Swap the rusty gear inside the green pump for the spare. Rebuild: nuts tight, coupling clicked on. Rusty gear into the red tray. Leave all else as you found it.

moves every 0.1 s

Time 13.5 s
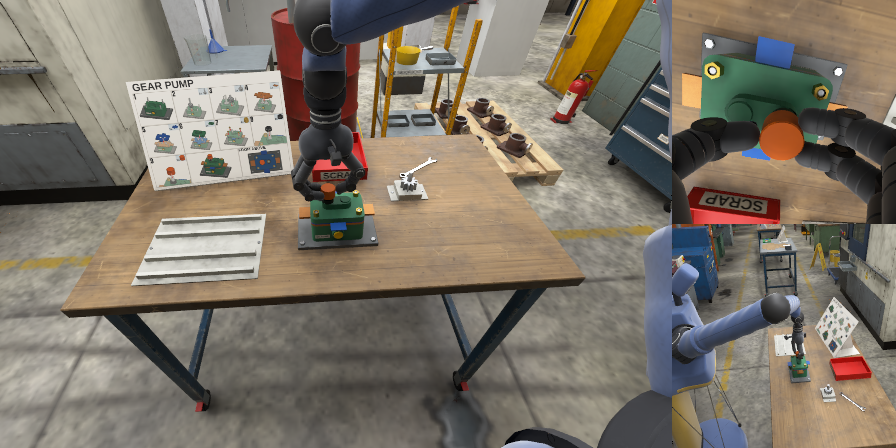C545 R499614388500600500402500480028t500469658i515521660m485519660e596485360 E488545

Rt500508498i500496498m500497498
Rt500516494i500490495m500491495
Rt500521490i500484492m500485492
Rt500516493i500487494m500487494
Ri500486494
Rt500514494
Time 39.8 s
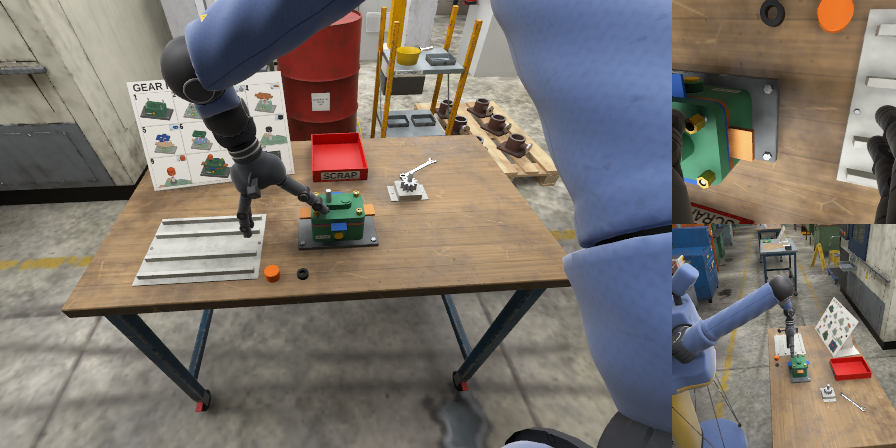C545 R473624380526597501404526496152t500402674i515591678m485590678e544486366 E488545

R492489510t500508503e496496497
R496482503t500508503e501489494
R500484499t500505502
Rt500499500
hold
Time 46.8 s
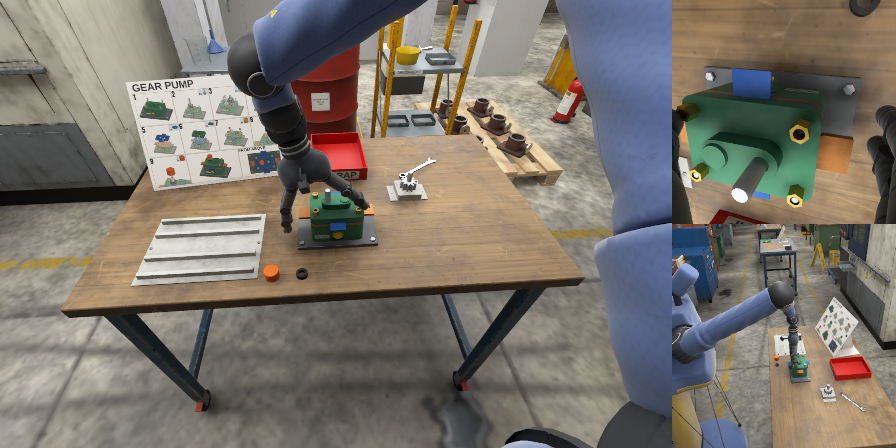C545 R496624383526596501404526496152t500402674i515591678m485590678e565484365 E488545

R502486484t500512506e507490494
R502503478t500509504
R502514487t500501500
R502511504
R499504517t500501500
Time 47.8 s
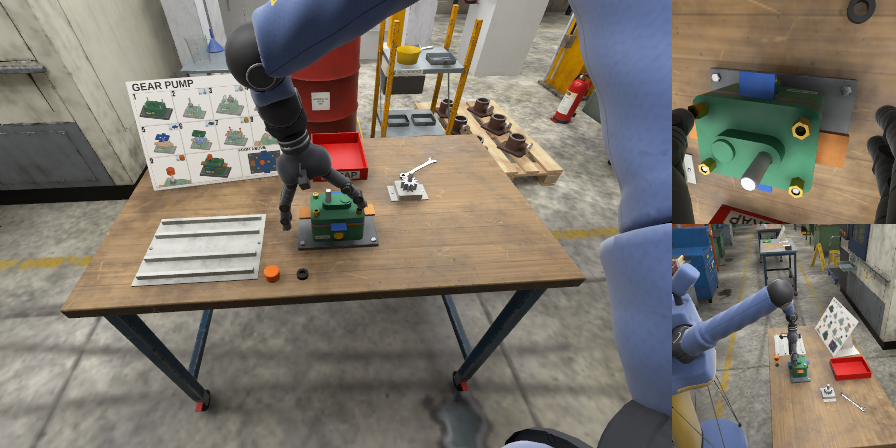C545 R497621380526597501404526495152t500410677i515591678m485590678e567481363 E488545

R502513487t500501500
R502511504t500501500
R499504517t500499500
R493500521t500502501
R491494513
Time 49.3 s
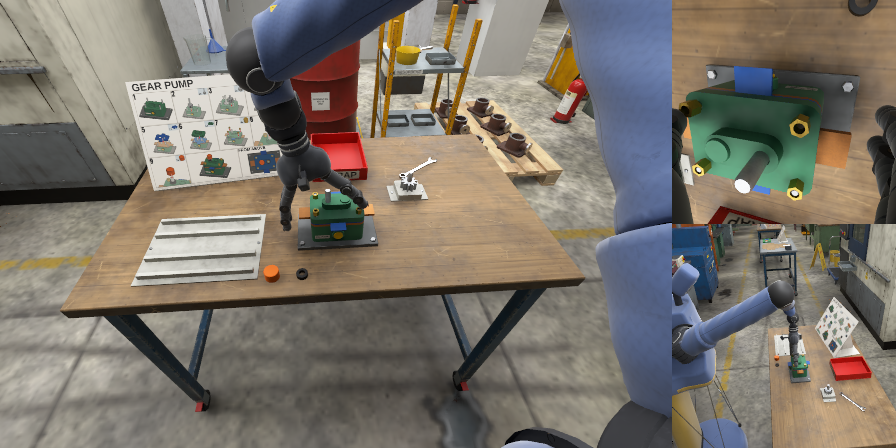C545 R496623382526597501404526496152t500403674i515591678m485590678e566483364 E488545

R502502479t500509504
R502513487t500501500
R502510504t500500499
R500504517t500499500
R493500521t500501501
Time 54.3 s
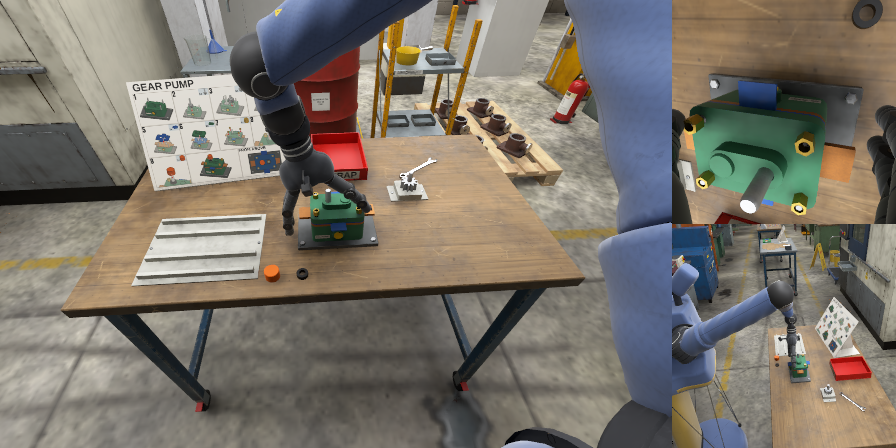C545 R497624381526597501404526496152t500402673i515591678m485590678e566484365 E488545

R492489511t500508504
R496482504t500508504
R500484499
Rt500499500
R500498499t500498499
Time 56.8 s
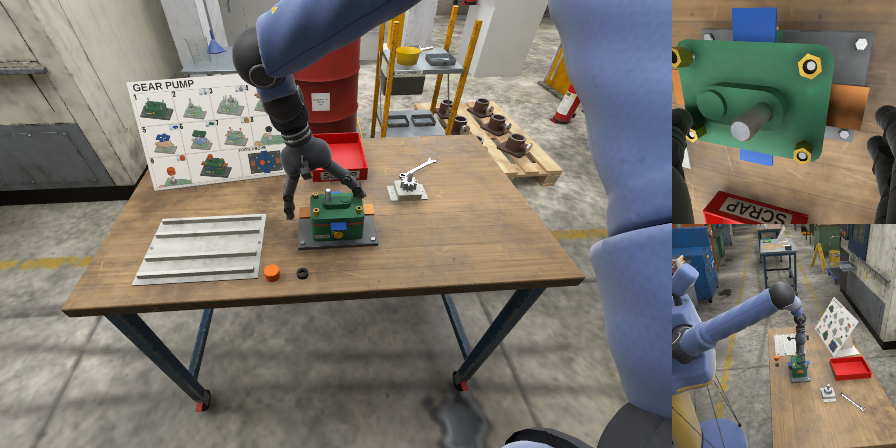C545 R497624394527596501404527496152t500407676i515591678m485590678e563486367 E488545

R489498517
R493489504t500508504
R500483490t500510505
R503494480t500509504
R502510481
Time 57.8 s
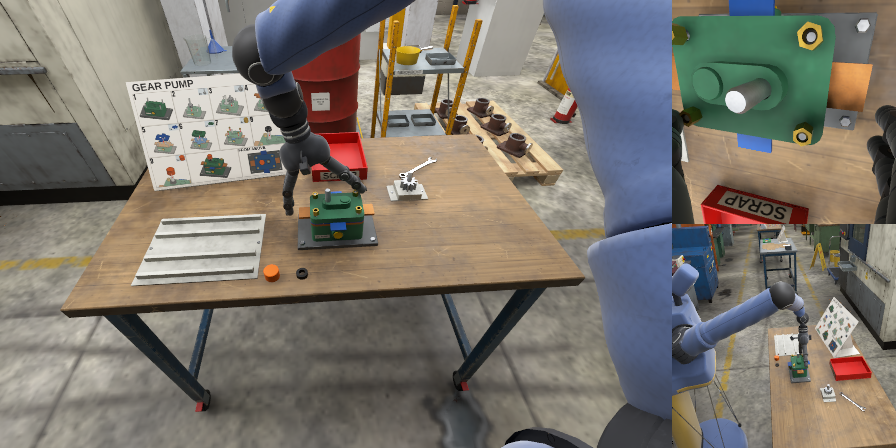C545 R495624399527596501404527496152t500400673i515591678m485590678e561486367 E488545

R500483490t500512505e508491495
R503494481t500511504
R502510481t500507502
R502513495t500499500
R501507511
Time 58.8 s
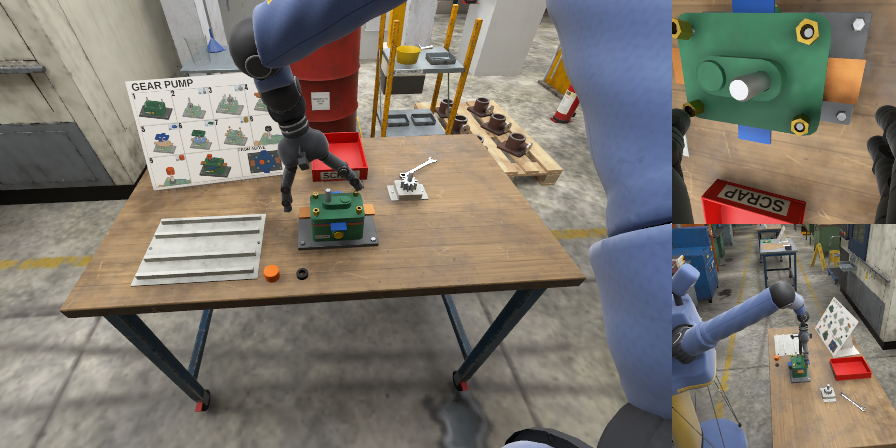C545 R495621397526596501404526495152t500407676i515591678m485590678e563484365 E488545

R502510481
R502514495t500499500
R501507512
R496500520
R490497519
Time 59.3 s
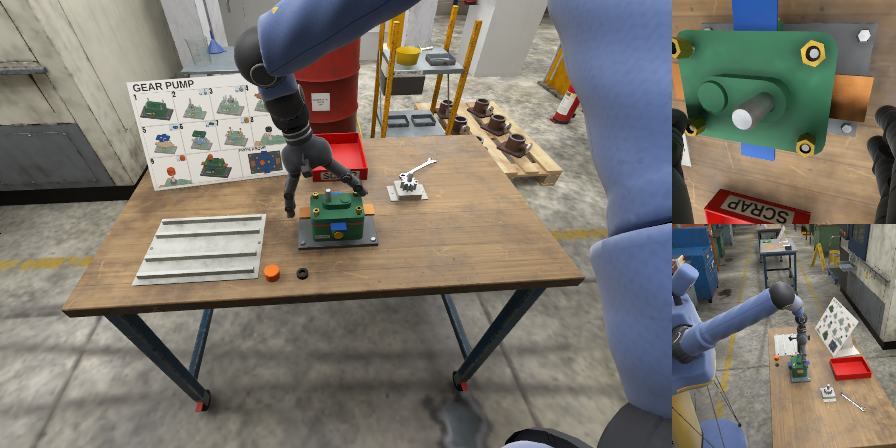C545 R496625397527596501404527497152t500402674i515591678m485590678e563487367 E488545

R493489505t500508504
R501481493t500510504e508488493
R504483489t500509504
hold
R500498499t500499500
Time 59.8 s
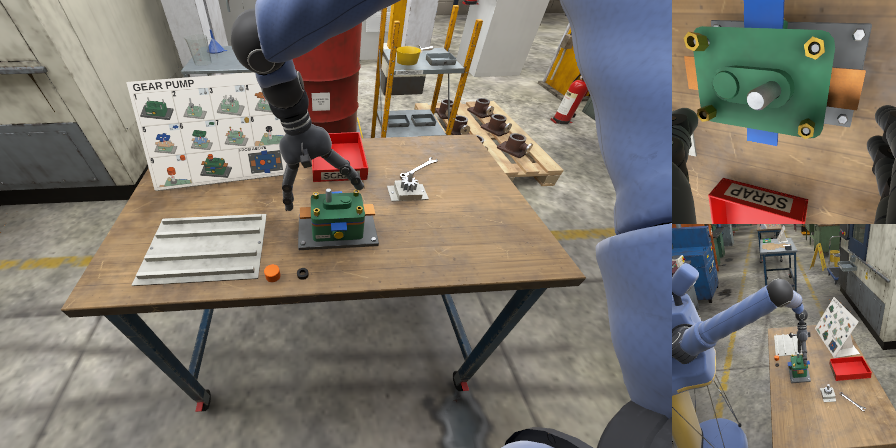C545 R496619397526597502404526495152t500411678i515591678m485590678e564483365 E488545

Rt500497499
Rt500497498
hold
R499504493
R498515485t500499500
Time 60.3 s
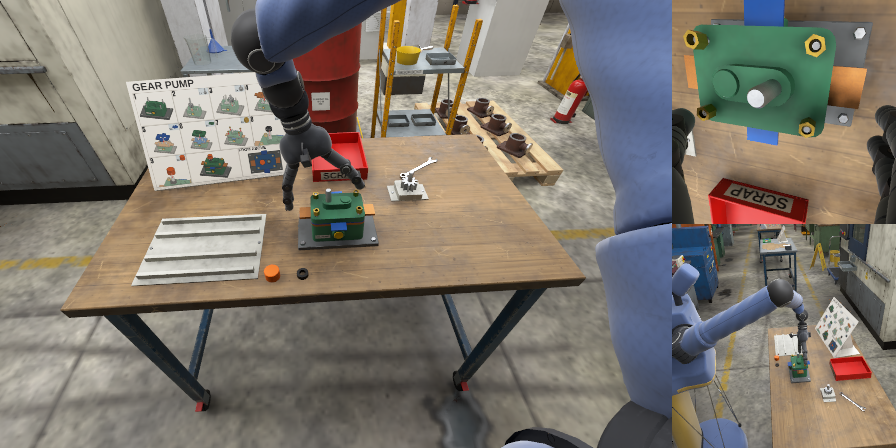C545 R496620396526597501404526495152t500409676i515591678m485590678e564483365 E488545

R498517488
R500509503
R499502515t500504502
R492500519500499501500t500506503
R491494511t500509504
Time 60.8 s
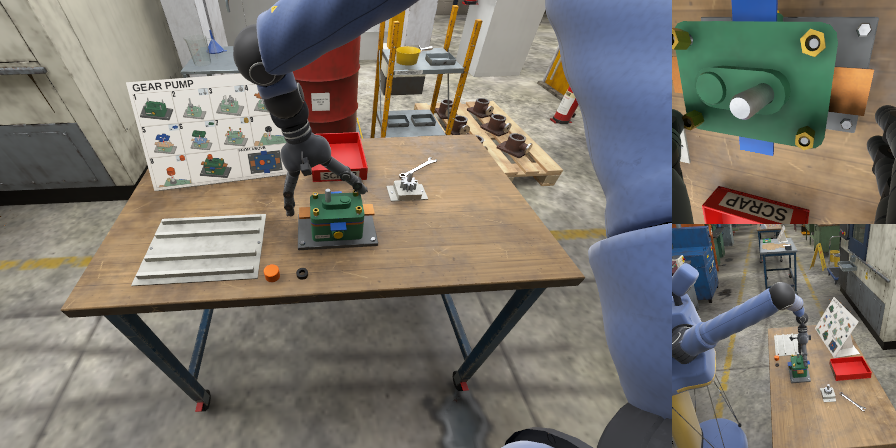C545 R496624397527596501404527496152t500401674i515591678m485590678e562487367 E488545

R497484497t500512505e503490495
R502486484t500512505
R502502478t500510504
R502513487
R502511504t500505502
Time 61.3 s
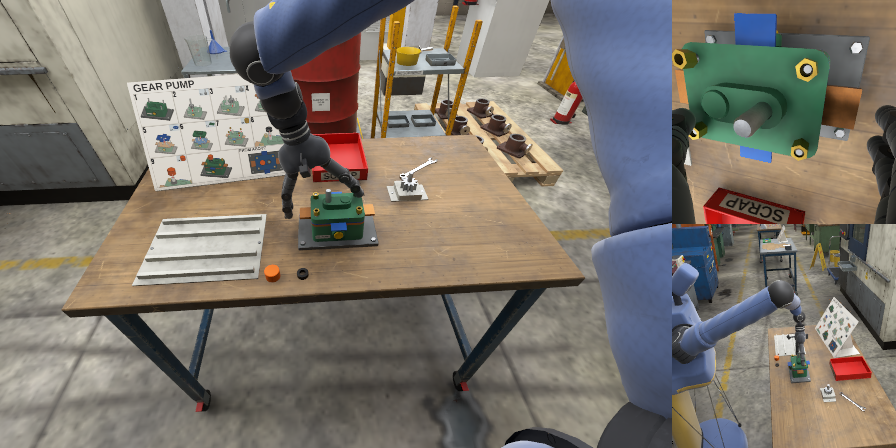C545 R496623393527596502404527495152t500409677i515591678m485590678e563485367 E488545

R499504517
R492500521t500505502
R490494514t500509504
R495485498t500513505e502490494
R501486484t500513505
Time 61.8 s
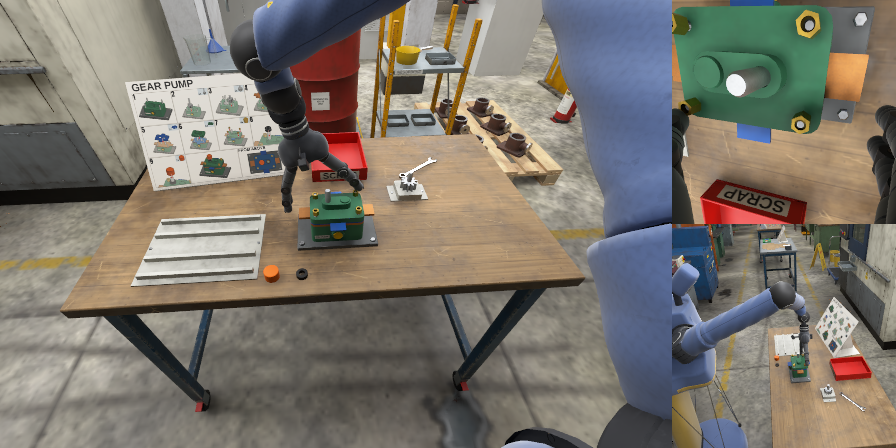C545 R495623399527596501404527496152t500404675i515591678m485590678e562485366 E488545

R502502477t500511504
R502513486
R502512504t500505502
R499505518t500505502
R492500522t500505502
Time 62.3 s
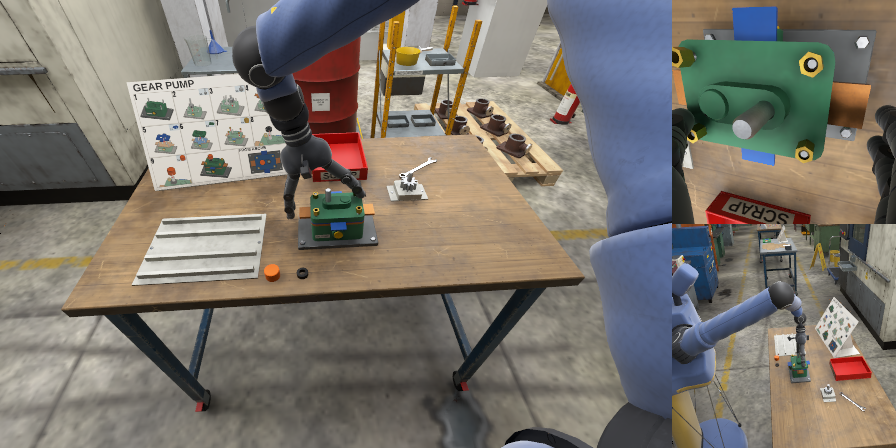C545 R497624396527596501404527498152t500406675i515591678m485590678e563486367 E488545

R490494515
R495484498t500513506e503490495
R500486484t500514506
R501502477
R502513486
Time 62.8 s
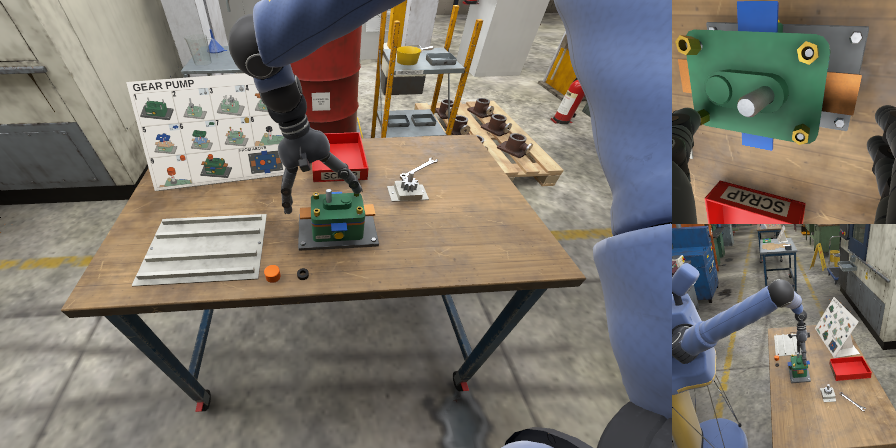C545 R496621394526596502404527495152t500411678i515591678m485590678e564484365 E488545

R503512503t500505502
R500505517
R492501522t500505502
R489494515e494499500
R495485498t500513506e503490494
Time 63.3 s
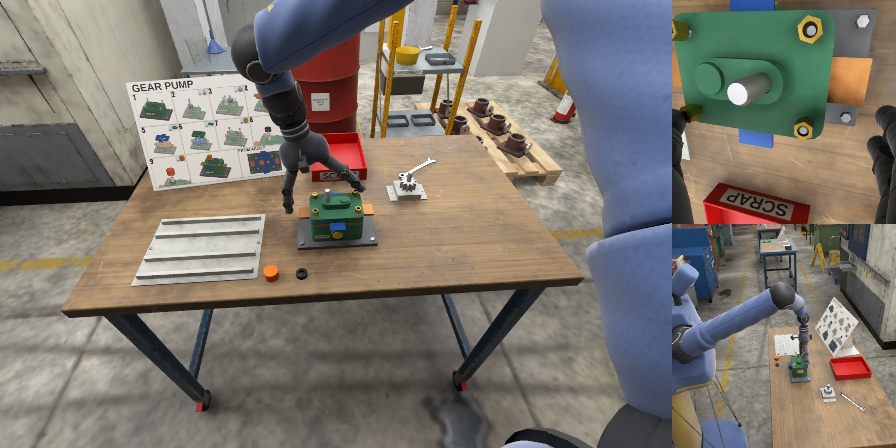C545 R495624399527596501404527497152t500402674i515591678m485590678e561486367 E488545

R501486484t500514506
R502502477t500511504
R502513487
R502512504t500506501
R499505517t500505502
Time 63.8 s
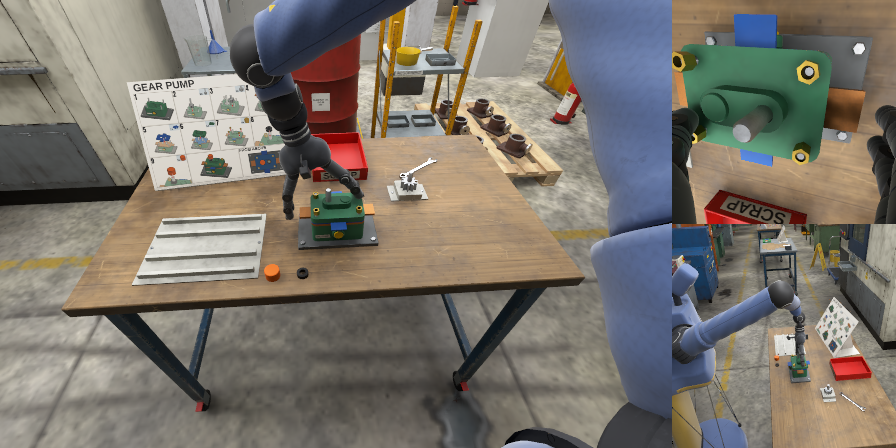C545 R497624394527596501404527496152t500411678i515591678m485590678e563486367 E488545

R492500522t500505502
R489494515
R495485498t500513505e503490495
R501487484t500514505
R502502477
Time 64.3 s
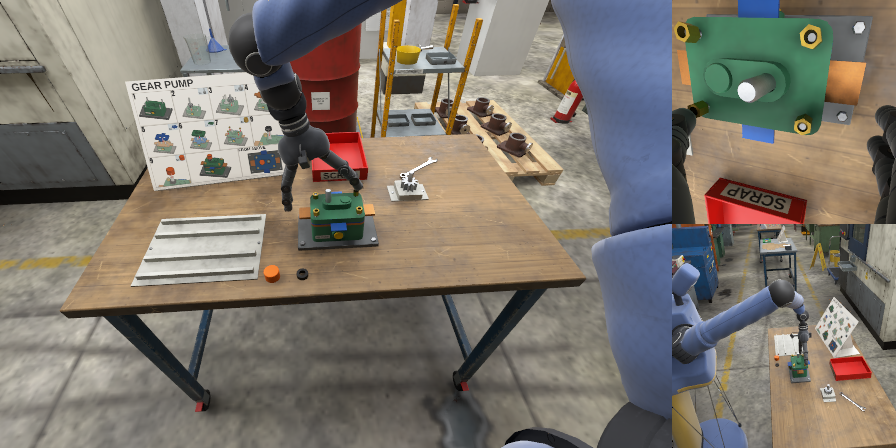C545 R496620396526596501404526495152t500412678i515591678m485590678e563483364 E488545

R502513486
R502511504t500505502
R499505518t500505502
R492500522t500505502
R490494515t500509504
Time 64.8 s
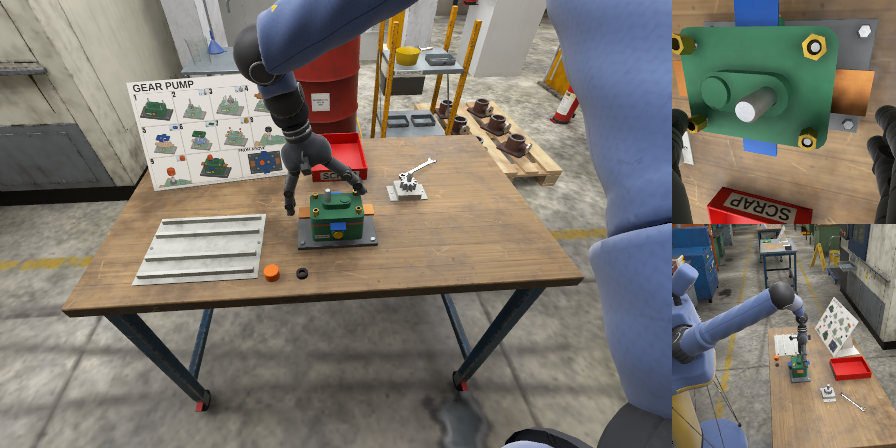C545 R497624397527596501404527498152t500404675i515591678m485590678e562487368 E488545

R496484499t500513506e504491495
R502481489t500513506e510487493
R503486490
Rt500501500
Rt500494497
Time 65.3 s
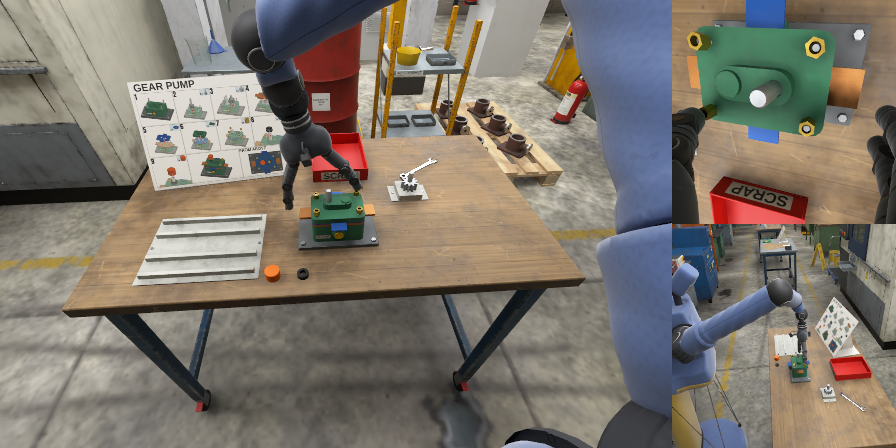C545 R496618397526597502404526495152t500416680i515591678m485590678e565482365 E488545

Rt500492497
hold
Rt500497499
hold
hold
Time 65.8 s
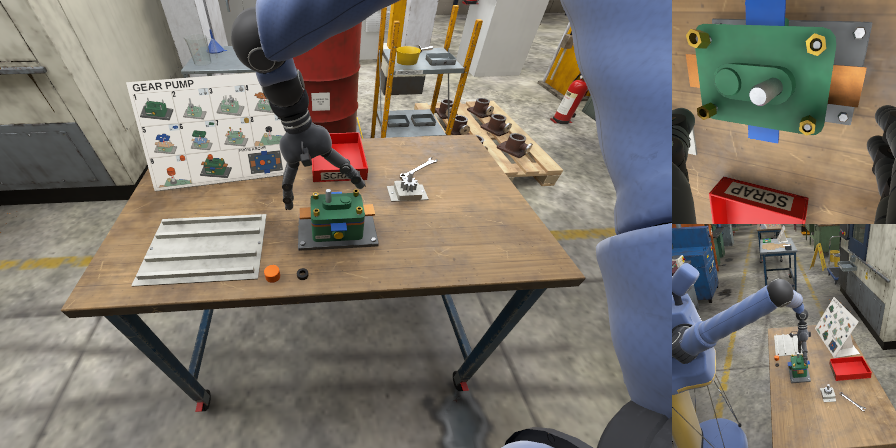C545 R496619397526597501404526495152t500408677i515591678m485590678e565483364 E488545

hold
R500499487
R500501477
R499509483
R499518498
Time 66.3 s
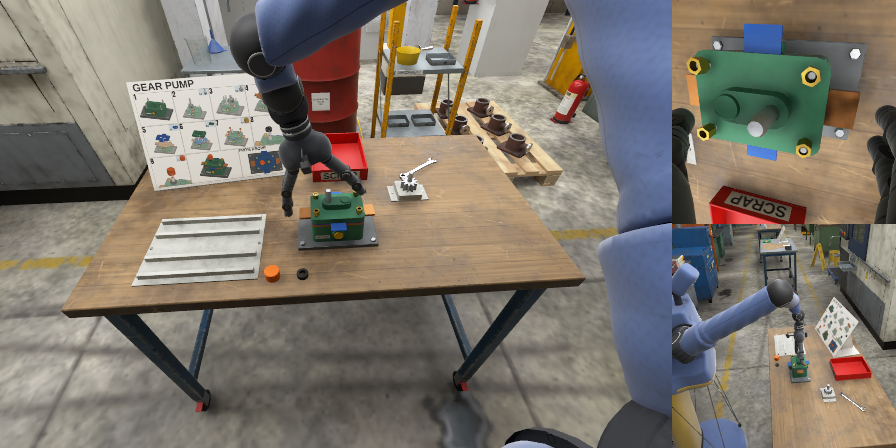C545 R496620391526597502403526495152t500408677i515591678m485590678e566483365 E488545

R499515511
R500506517e495506503
R496498518
R491496517t500506502
R492489511t500509504
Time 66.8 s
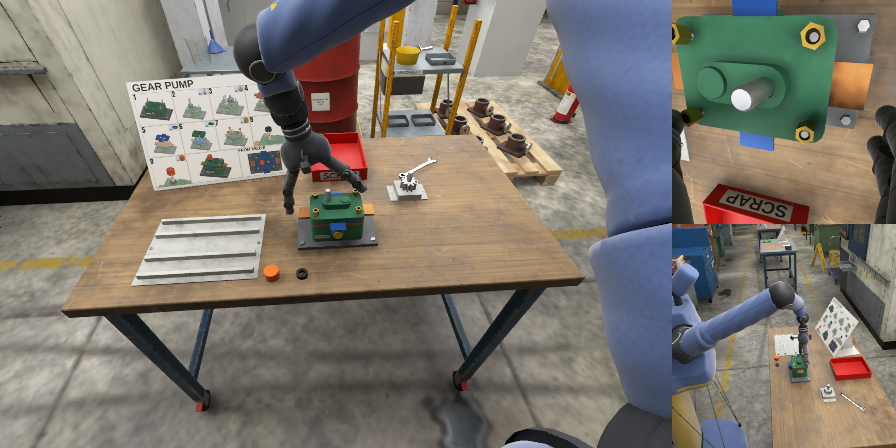C545 R496624398526597501404526496152t500401674i515591678m485590678e562486367 E488545

R496482501t500510504
R502483481t500508503
R506492467t500502501e512492495
R504507476t500498499
R500517494t500497499
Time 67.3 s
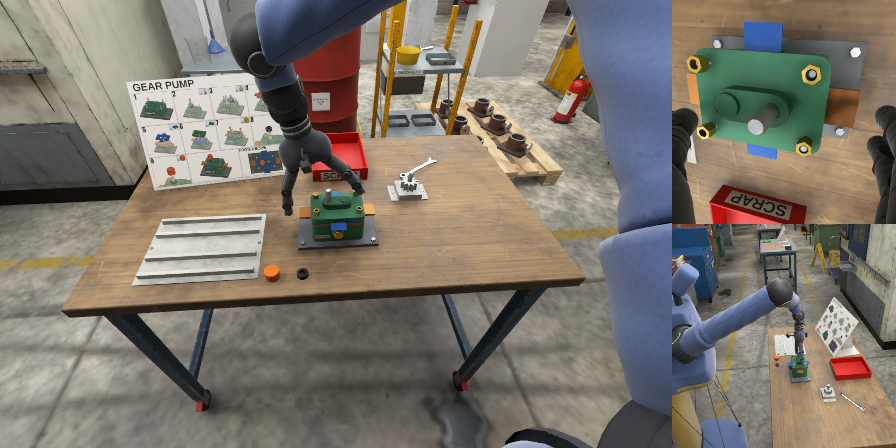C545 R496620392526597502403526495152t500411678i515591678m485590678e565482365 E488545

R499515510t500497499
R499506517
R496498519
R491496518t500506503
R492489511t500509504
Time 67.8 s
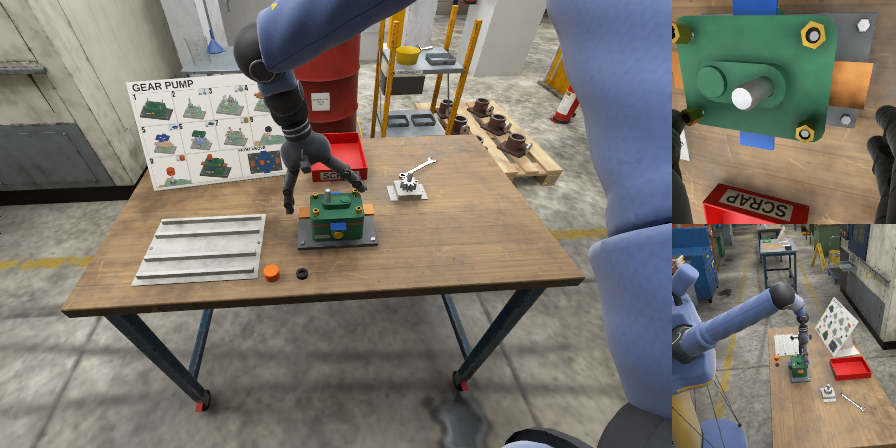C545 R495624399526597501404526496152t500402674i515591678m485590678e562486367 E488545

R497482501t500509504
R503483481t500506503e509488493
R505492467t500501500e511491495
R503506475t500498499
R500517494
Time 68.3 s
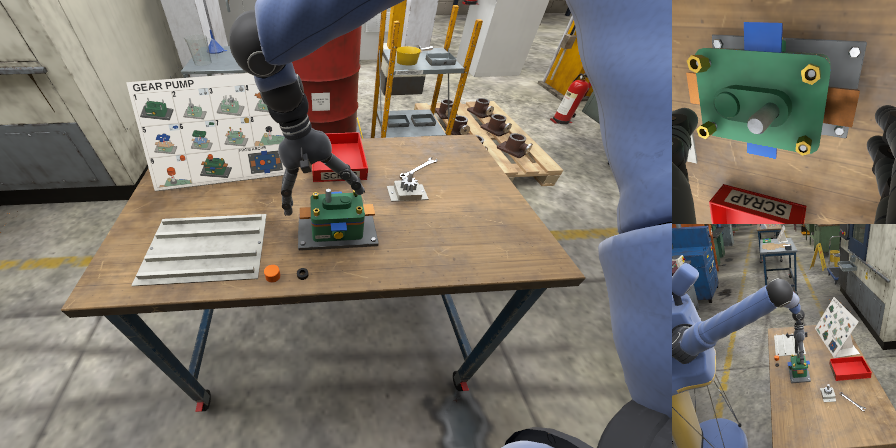C545 R496620392525597502403526495152t500410677i515591678m485590678e565483365 E488545

R499516510
R499507517
R496499519
R491496517
R492489511t500508504e493496498
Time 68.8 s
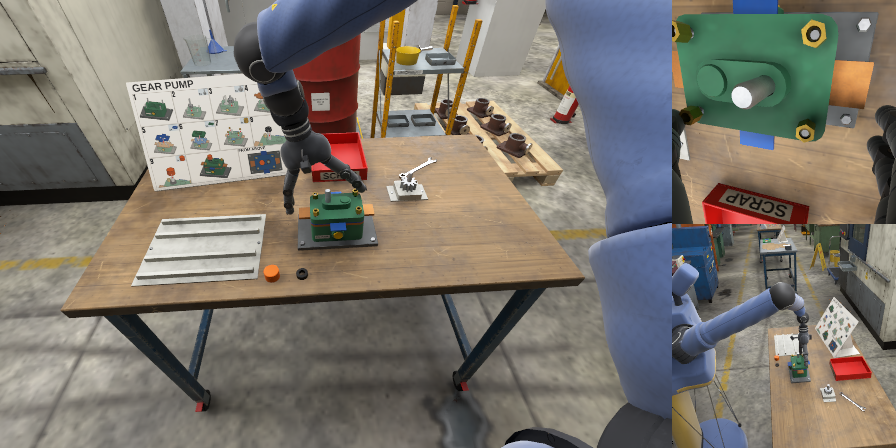C545 R496624398526597501404526496152t500402674i515591678m485590678e562487367 E488545

R496482503t500509504
R500484499
R501491498t500501500
Rt500498499
hold
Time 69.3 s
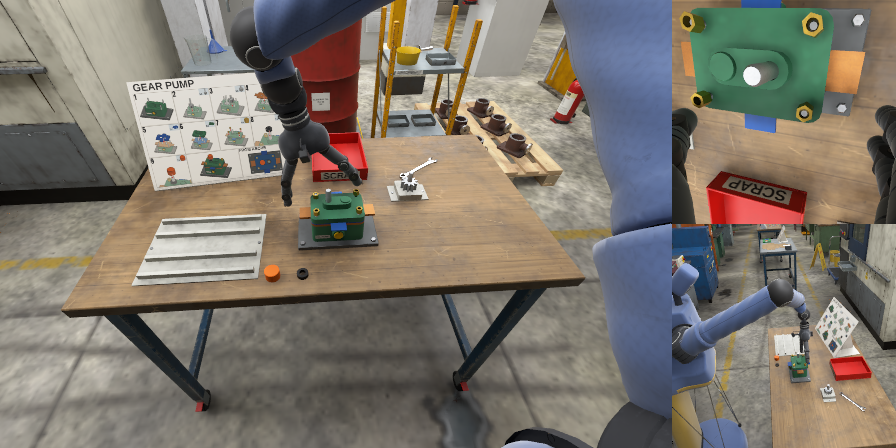C545 R495619400526597501403526495152t500410677i515591678m485590678e563483365 E488545

hold
hold
R492491496t500499500
R484485492
R468486486
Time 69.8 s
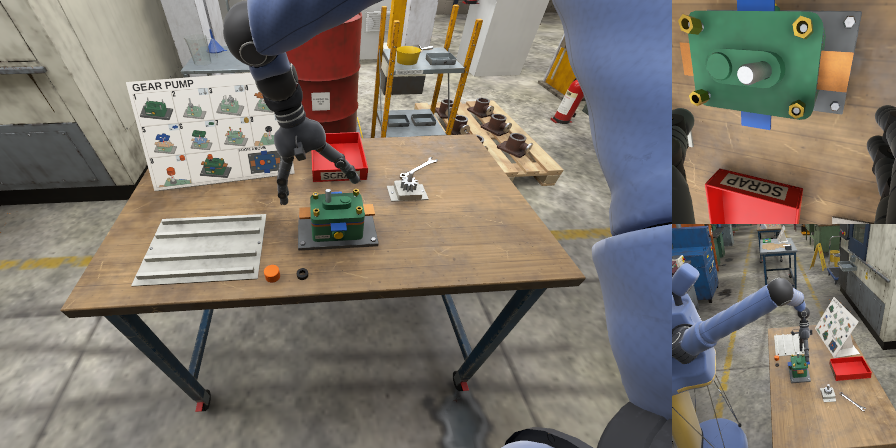C545 R492616399525597501403526495152t500408677i515591678m485590678e561482364 E488545

R455494481e462501500
R450505480e456507502
R456514482e461513504
R473523487
R488526495
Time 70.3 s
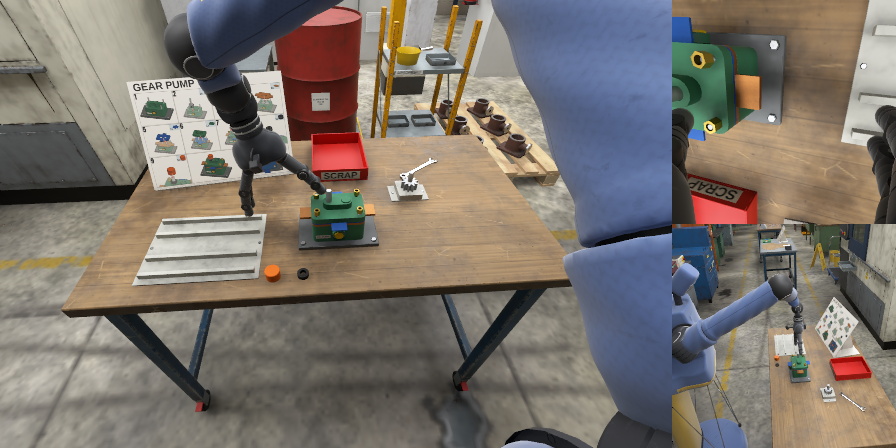C545 R473619392526596501404526495152t500408677i515591678m485590678e543485365 E488545

R499518506
R501507514
R497503518t500508503
R491498516t500509504
R494489504t500511505e500495497
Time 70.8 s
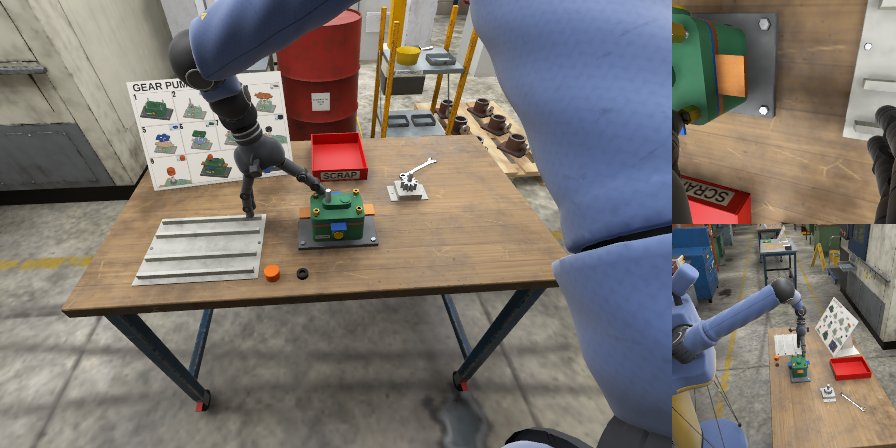C545 R470625397527596501404527496152t500400673i515591678m485590678e539490367 E488545

R500483490t500513506
R503493480t500512505
R503510480
R503513495t500501500
R501508511t500502501
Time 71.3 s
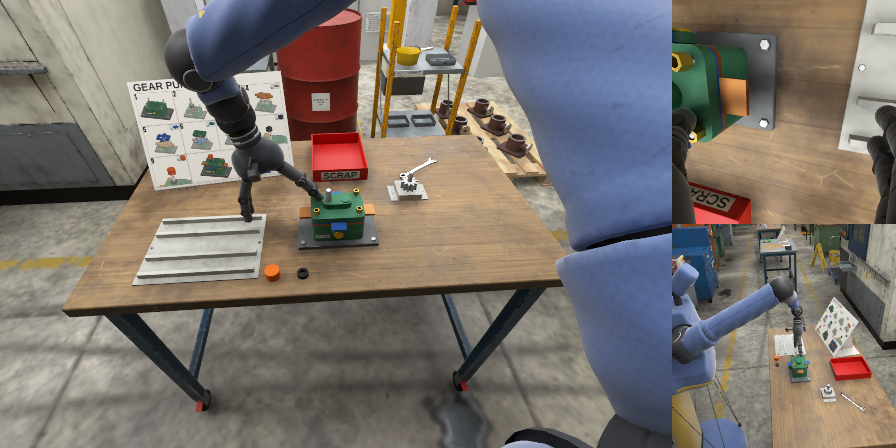C545 R471624392527596502404527495152t500409677i515591678m485590678e541489367 E488545

R496501520
R490498520
R492490505t500510504e496494497
R499483490t500512505
R503493480t500512505
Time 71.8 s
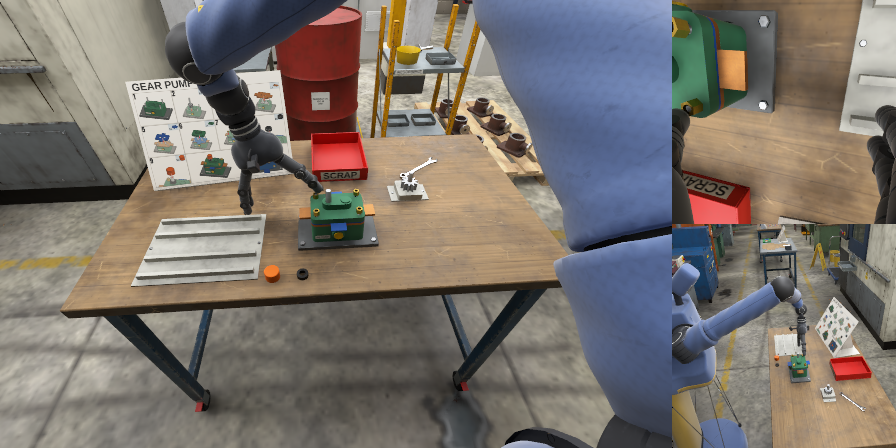C545 R470622396526596501404526495152t500408676i515591678m485590678e540487365 E488545

R503510480
R502513495t500499500
R501508511
R496501520t500501500
R490498520t500505502
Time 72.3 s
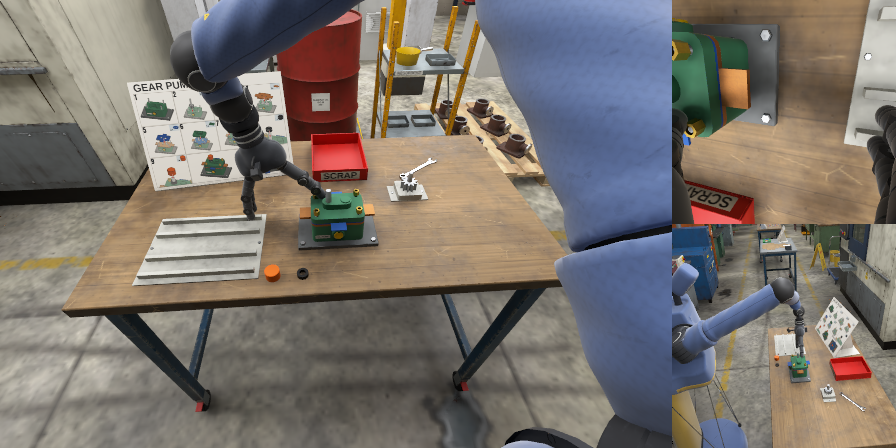C545 R472625396527596501404527497152t500402674i515591678m485590678e541490368 E488545

R492490506t500509504
R499483490t500512506e506488494
R503493480t500512505
R502509480t500508503
R502513496t500501500
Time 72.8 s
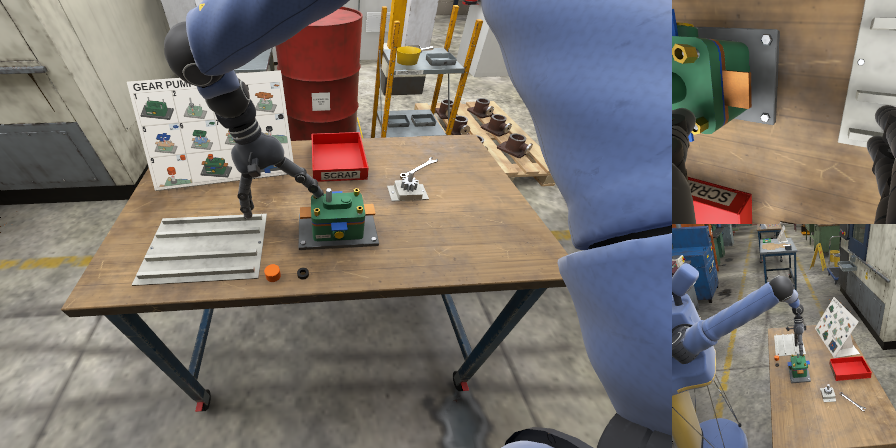C545 R471622392526596502404527495152t500409677i515591678m485590678e541487367 E488545

R501508512
R496501520
R490498520
R492490505t500510505
R499483490t500512506
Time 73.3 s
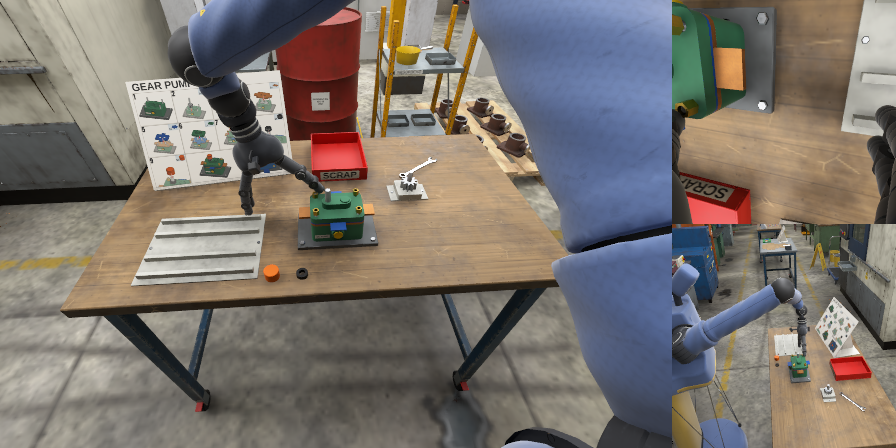C545 R470623397527596501404527496152t500403674i515591678m485590678e539489366 E488545

R502493480t500512505e507493498
R502510481t500508503
R501513495t500502500
R501508512t500503501
R496501520t500502501
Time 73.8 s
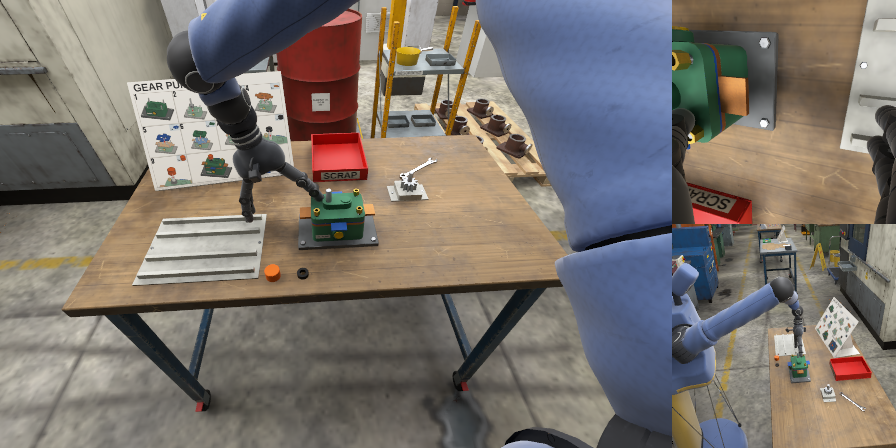C545 R472625393527596501404527497152t500407676i515591678m485590678e541489368 E488545

R491498521
R493490507t500510505
R500481494t500513506
R503482489t500512505
hold
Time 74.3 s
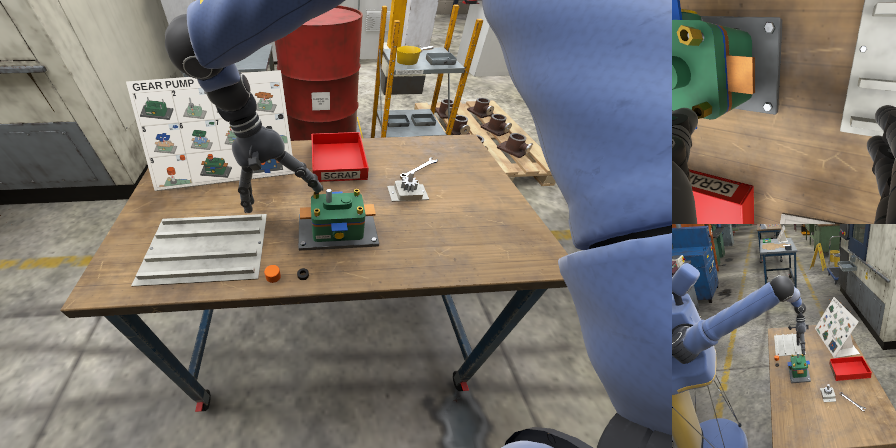C545 R471620395526597502404526495152t500412679i515591678m485590678e543486366 E488545

R500498499t500498499
Rt500494498
hold
hold
Rt500499499
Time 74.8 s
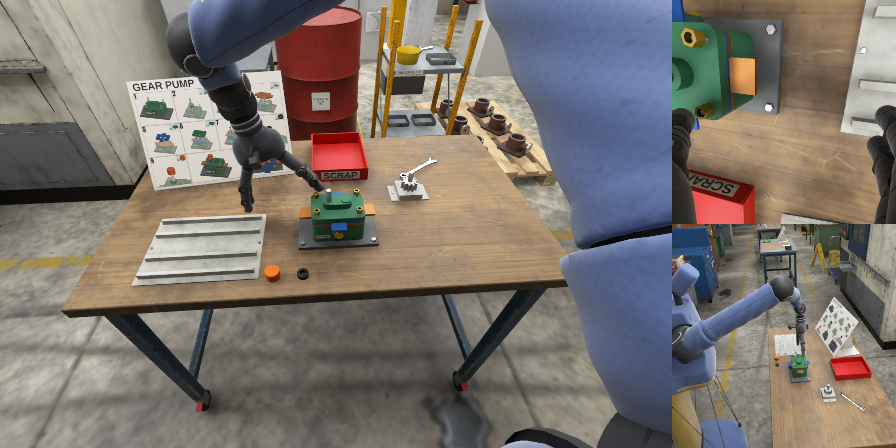C545 R471619395526597501404526495152t500408677i515591678m485590678e543486366 E488545

hold
hold
R499509490e497505502
R499518483
R501515492
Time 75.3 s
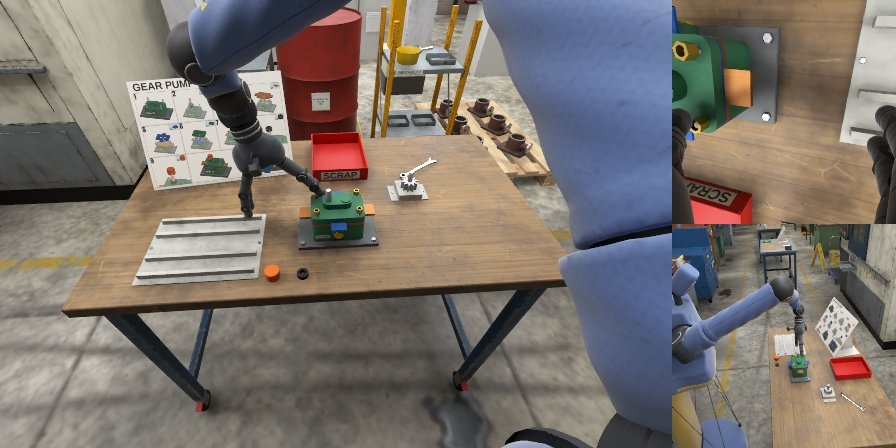C545 R472623392526597501404526495152t500405675i515591678m485590678e542487366 E488545

R501505509
R496501518t500504502
R491498517t500506503
R494490504t500509505
R501483490t500512505
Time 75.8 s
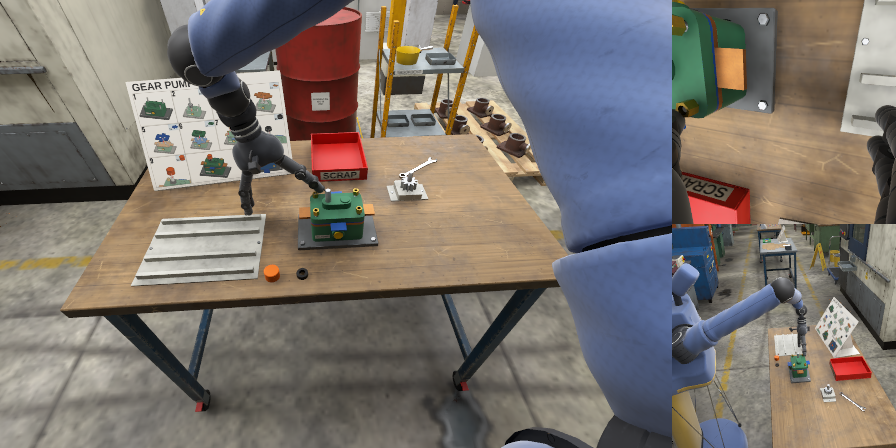C545 R470623397526596501404526495152t500403674i515591678m485590678e540489366 E488545

R503493480t500511505e508494498
R502510481
R502513495t500499500
R501508511t500501500
R496501520
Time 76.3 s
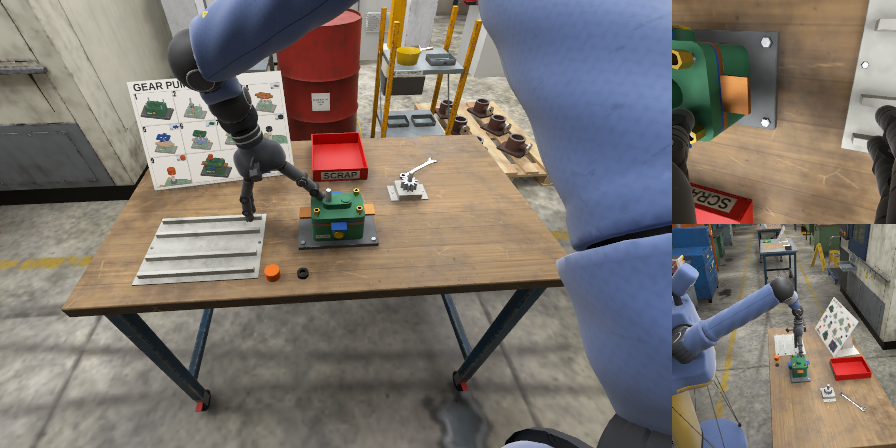C545 R472624393527596501404527496152t500405676i515591678m485590678e542489367 E488545

R491498519
R493489505t500509504
R500483490t500511505
R503493480t500511504e508494498
R503510481t500506502
